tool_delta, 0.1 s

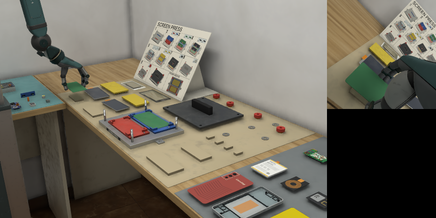R -393 508 1615, 1 100 1, 85 -2 52, 59, tips 15 9 124, 21 82 126, 4 83 126. Base. Camera 568, -1 36 93, 100 3 0

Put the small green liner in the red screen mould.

R502515476500500499485t500505500i500497500m500498500
